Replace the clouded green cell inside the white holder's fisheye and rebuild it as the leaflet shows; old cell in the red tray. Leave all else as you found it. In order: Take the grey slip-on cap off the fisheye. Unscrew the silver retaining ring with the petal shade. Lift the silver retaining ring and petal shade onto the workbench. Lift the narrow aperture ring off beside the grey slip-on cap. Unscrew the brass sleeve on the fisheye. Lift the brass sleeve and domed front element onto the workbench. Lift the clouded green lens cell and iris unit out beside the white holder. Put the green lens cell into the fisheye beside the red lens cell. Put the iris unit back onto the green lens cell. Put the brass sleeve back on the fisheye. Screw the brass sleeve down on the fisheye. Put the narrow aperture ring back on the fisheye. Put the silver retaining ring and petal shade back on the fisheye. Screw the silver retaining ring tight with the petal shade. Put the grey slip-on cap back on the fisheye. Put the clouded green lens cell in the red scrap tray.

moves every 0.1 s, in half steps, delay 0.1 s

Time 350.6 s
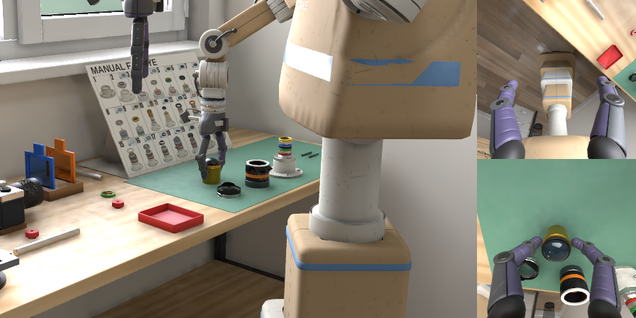C515 R486628692500600500546500589051t500467646i500534647e528523687 L463548546500600500494500600126t500575646i500426647e488468498

hold
hold
R502486499t500505500i500495500
R502476499
R503456498i500495500
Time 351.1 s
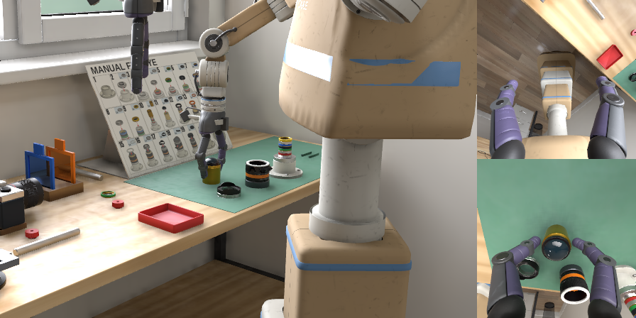C515 R486627693500600500546500589050t500467646i500533647e528522688 L463548546500600500494500600126t500575646i500426647e488468498

R505442496t500503500i500494499
R507424499500502500500t500511498i500484496
R512422503t500504500i500494499
R526430510t500498501i500504501
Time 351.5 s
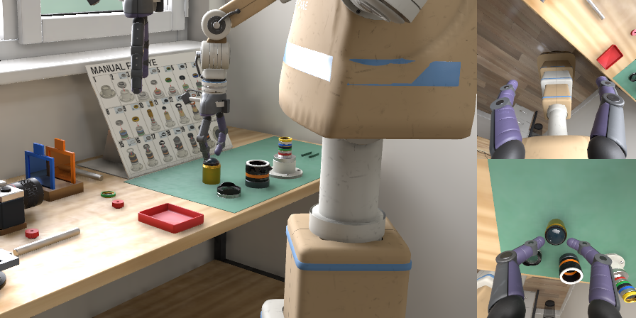C515 R486615693499600500546500589030t500475645i500522645e529512690 L463548546500600500494500600126t500575646i500426647e488468498

R541444517500502500500
R557462524e512430496
R570476532e515442493
R585486541
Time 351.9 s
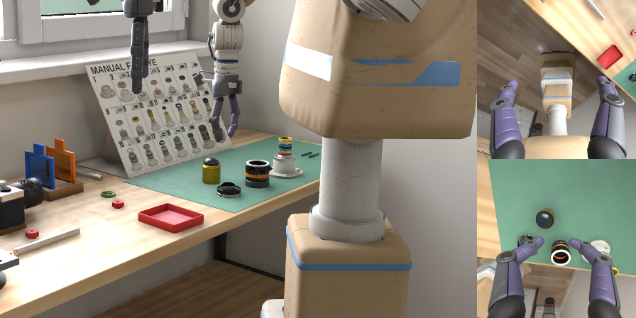C515 R495605697500600501547500588041t500471646i500528646e530494690 L463548546500600500494500600126t500575646i500426647e488468498

R595492545499502498500
R600496547
R600496547500502500500
R589496543
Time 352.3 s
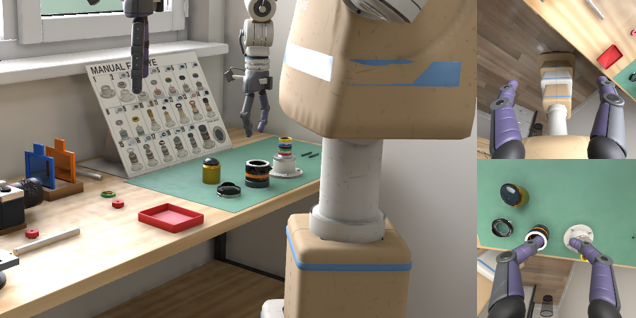C515 R514605706500600500548500588042t500471646i500529646e534484688 L463548546500600500494500600126t500575646i500426647e488468498

R581496539
R560502529
R547508522
R529522511500502500500
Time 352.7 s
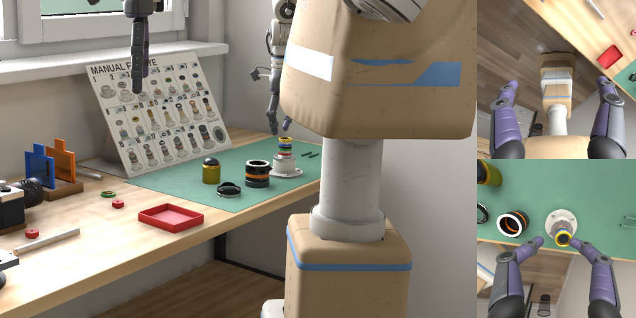C515 R529605714500600500548500587042t500471646i500529646e536483688 L463548546500600500494500600126t500575646i500426647e488468498

R516536505
R507542499
R503542498
R502532499
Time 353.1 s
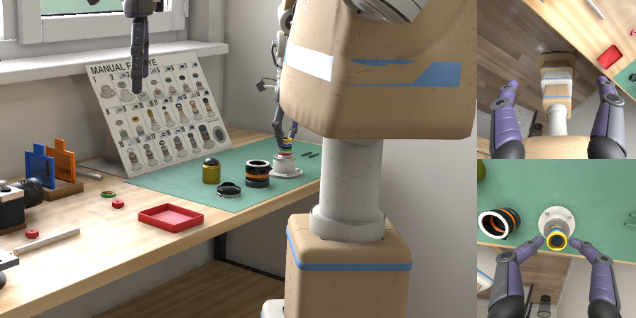C515 R532613715500600500549500587042t500471646i500529646e536490689 L463548546500600500494500600126t500575646i500426647e488468498

R503520498
R502508496
hold
hold
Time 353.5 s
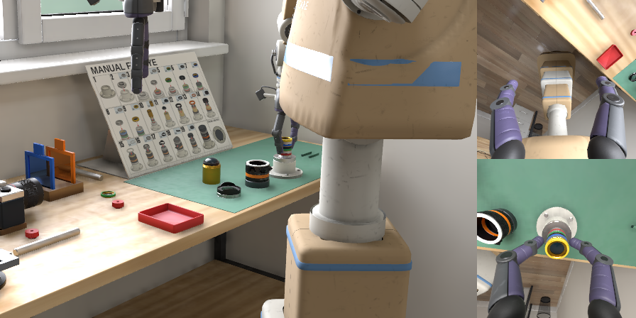C515 R532617715500600500549500587042t500471646i500529646e536495690 L463548546500600500494500600126t500575646i500426647e488468498

hold
Rt500506500i500496500
R502498499
Rt500506500i500495500
Rt500504500i500496500
